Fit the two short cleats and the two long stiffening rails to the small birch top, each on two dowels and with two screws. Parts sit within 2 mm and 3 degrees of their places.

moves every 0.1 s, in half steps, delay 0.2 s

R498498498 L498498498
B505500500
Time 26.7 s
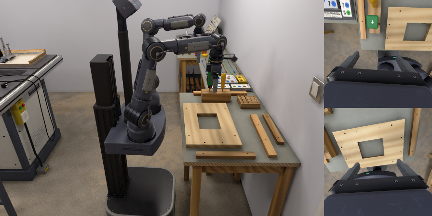C530 R567640544500600500490500400110e492582522 L556630626500600500491500400110e482584649

B516500500
B526500500
B526500500
B516500500
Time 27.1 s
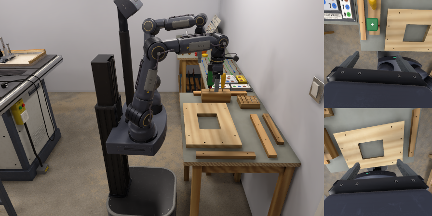C530 R570639544500600500490500400110e495582522 L560630625500600499491499400110e485584649

hold
hold
hold
hold
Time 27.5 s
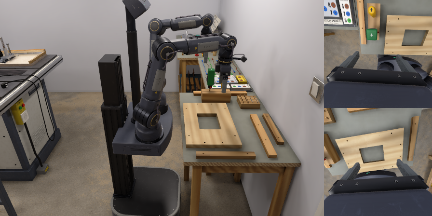C530 R577640543500600500490500400110e502582521 L566630625500600500491500400110e492584648

hold
hold
hold
hold
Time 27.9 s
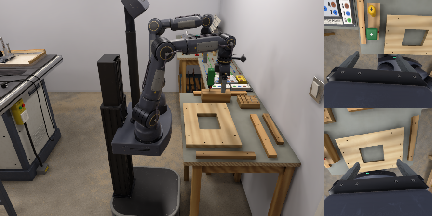C530 R577640543500600500490500400110e502582521 L566630625500600500491499400110e492584648

hold
R481500474 L513508492500500500460
R461498449 L530520486500500500460
R448498426 L550532477500500500460
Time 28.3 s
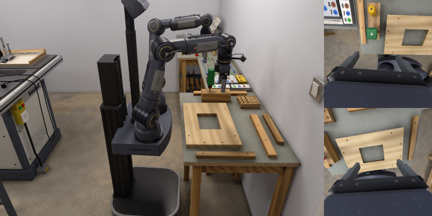C530 R576640543500600500490500400110e502582521 L566630625500600499491499400110e492584648

R441498417 L565542473
R436500413 L573548470500500500460
R434498410 L579550470500500498460
R436498412 L579550470500500498460
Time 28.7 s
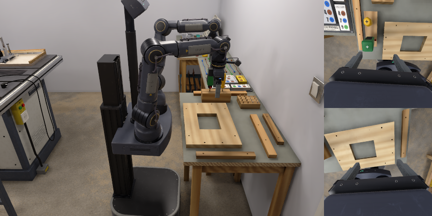C530 R565640527500600500490500400110e491581509 L579638620499600499491499400085e502584645

R434498410 L581552469500498498460
R436500412 L578552468502488498472
R434500412 L579552470502476498500
R434498412 L576556480500470498500
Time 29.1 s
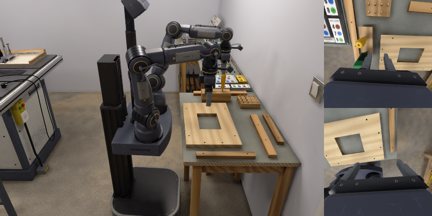C530 R552640507500600500490500400110e477584491 L596650613499600499492499400027e520588639

R436498412e442542439 L574564494500466498500
R436498413 L562570514500466498500
R436498413 L554574531500468498500
R434498414 L550576544500468498500
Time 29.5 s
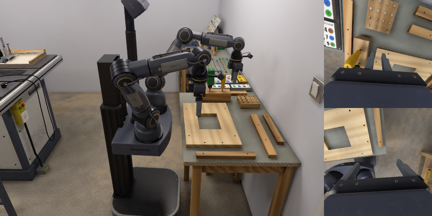C530 R538640488500600500490500400110e463592477 L613663610500600500515500401021e536595631

R436498413 L546574546500468498500
R436498413e449526499 L540572545500470500500
R436498413e451506525 L535564540500474500500
R436498413e457490542 L528550533500482498500
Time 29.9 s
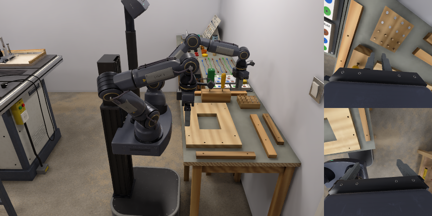C530 R526640471500600500490500400110e450602469 L623678618500600500536500407021e547604631

R439496417e472482546 L519532522500492498500
R449496432e484490530 L507514509
R461498447e492492519
R478500473e498494512
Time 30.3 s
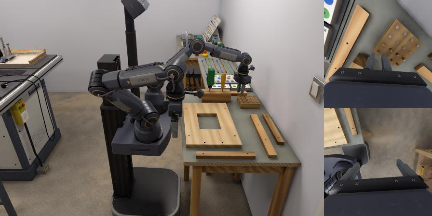C530 R511640451500600501490501400110e441602476 L629690625500600500548500412021e554611632

hold
hold
hold
R498498500
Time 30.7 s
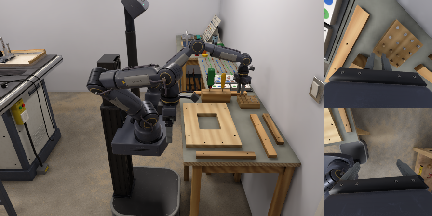C530 R508640445500600500490500400110e440601479 L629690625500600500548500412021e554612632

hold
L498498502
hold
L496496502
hold
L498498500
hold
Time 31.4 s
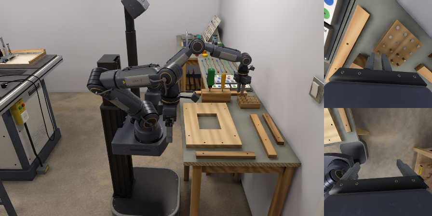C530 R508640445500600500490500400110e440601479 L629689625500600500548500412021e554611632

L500506500
L502518502
L502526502
L500524502
L498514500
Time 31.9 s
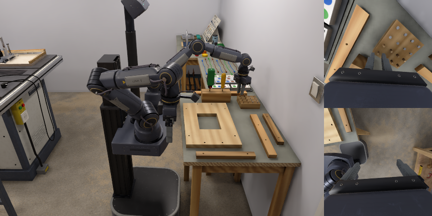C530 R508640445500600500490500400110e440601479 L630691625500600500548500412021e554612632

hold
hold
hold
L500498502500500500480
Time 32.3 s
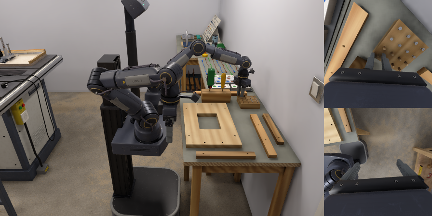C530 R508640445500600500490500400110e440601479 L630695625500600500548500412021e555613632

hold
L498500500
hold
hold
hold
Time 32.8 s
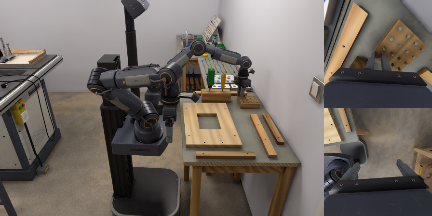C530 R508640445500600500490500400110e440601479 L630695625500600500548500412011e555613632

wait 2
L498492502
L498482502
L498472500
L498462500
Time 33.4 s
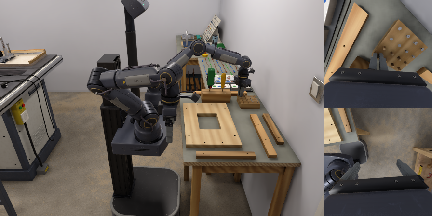C530 R508640445500600500490500400110e440601479 L630694625500600500548500412006e555613632

L493462489
L484472470
L475482445
L466492424
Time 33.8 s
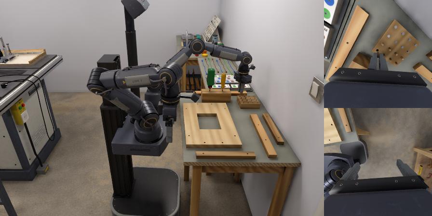C530 R508640445500600500490500400110e440601479 L629687623500600500548500412006e554611631

L455496417
L443498419
L432498430
L422498442
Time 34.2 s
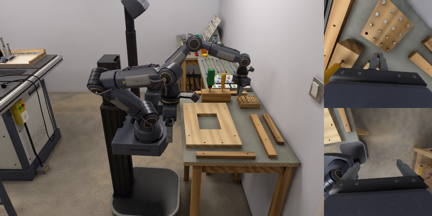C530 R508640445500600500490500400110e440601479 L621685607500600500548500412006e549605626

L419502454
L420506462
L438512474
L457520483
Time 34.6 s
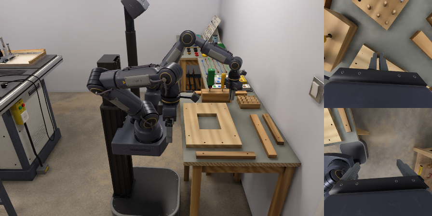C530 R508640445500600500490500400110e440601479 L605686594500600500548500412006e540597623

L479518493
hold
hold
hold
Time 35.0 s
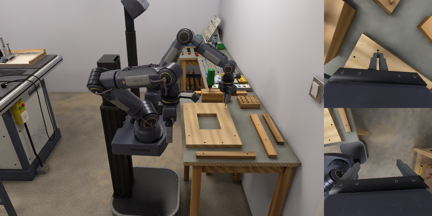C530 R508640445500600500490500400110e440601479 L597689591500600500548500412006e536594623

L498508502
L498518502
L499518504
L498514502
L498512502
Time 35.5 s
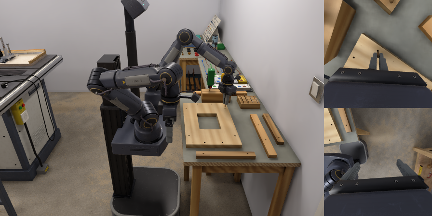C530 R508640445500600500490500400110e440601479 L597691591500600500548500412006e537594622

L498512502
L498514502
L498514502
L498510502
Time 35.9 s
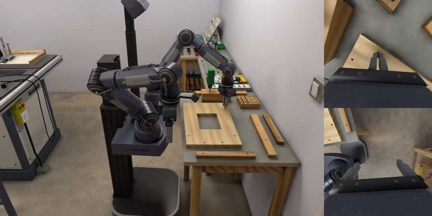C530 R508640445500600500490500400110e440601479 L597694591500600500548500412006e538595622

L498508500
hold
hold
L498508500500500500514
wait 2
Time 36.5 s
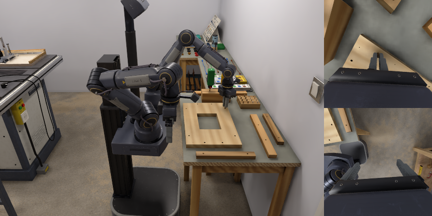C530 R508640445500600500490500400110e440601479 L598696591500600500548500412006e539596622

hold
L498498502
hold
L498488502
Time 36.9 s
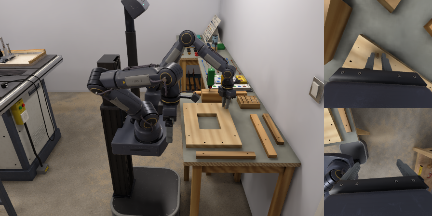C530 R508640445500600500490500400110e440601479 L598697591500600500548500412020e539596621

L498474502
L503470494
L510482483
L510504483
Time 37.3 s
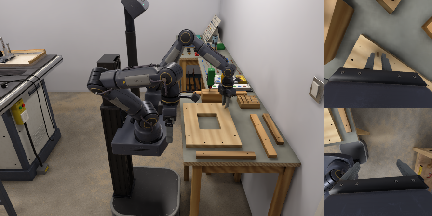C530 R508640445500600500490500400110e440601479 L598693591500600500548500412020e538595622

L505520491
L500530500
L498540502
L498544502
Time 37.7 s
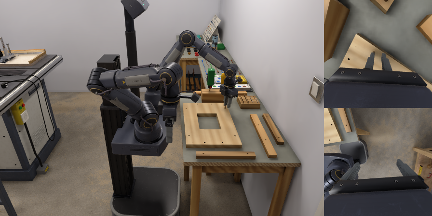C530 R508640445500600500490500400110e440601479 L599694588500600500548501412021e539596620

L498546502
L498546502
hold
L498542502
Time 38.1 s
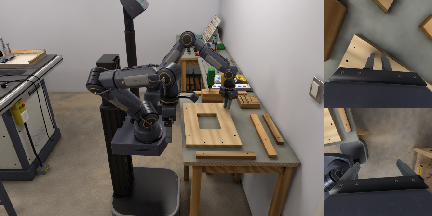C530 R507640445500600500490500400110e440600479 L599696588500600501548501412021e541597619

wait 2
L498530502
L498514502
L498492500
L502472504
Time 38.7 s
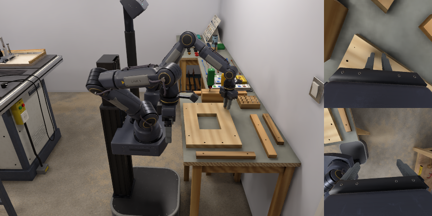C530 R507640445500600500490500400110e440601479 L599696588500600502548502412021e541597619

L528462514
L554472527
L576488539
L587494545
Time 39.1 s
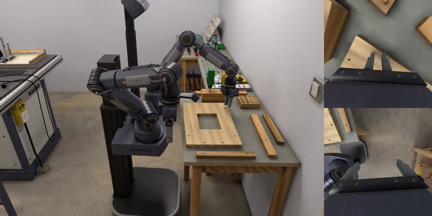C530 R508640445500600500490500400110e440601479 L602692589500600500548501412020e540597620

L587496545
L580496540
L560496530
L539498521
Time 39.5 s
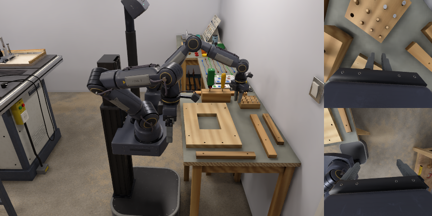C530 R508640445500600500490500400110e440601479 L620690598499600500548500412020e550605621

L520498512
L505500505
hold
hold
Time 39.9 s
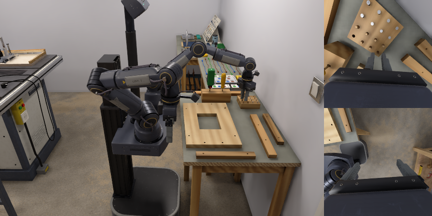C530 R508640445500600500490500400110e440601479 L629690602499600500548500412020e556612620

L498512502
L496524502
L496526502
L498520500
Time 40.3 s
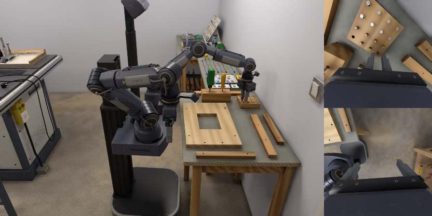C530 R508640445500600500490500400110e440601479 L629691602500600500548500412020e556612620

L498510500
hold
L498498502
hold
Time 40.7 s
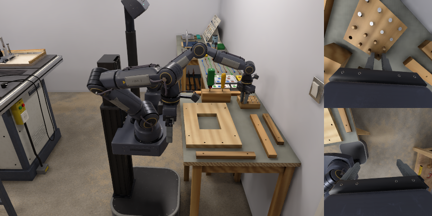C530 R508640445500600500490500400110e440601479 L629695602500600500548500412020e556613620

L498498502500500500480
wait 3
L498500500
hold
L498498500
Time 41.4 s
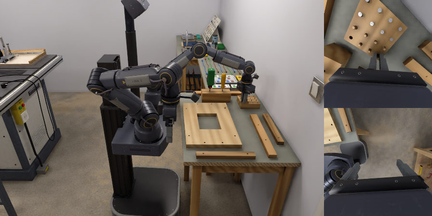C530 R508640445500600500490500400110e440601479 L629695603500600500548500412007e556613620

L498490502
L498478502
L498466500
L494460499500498500500
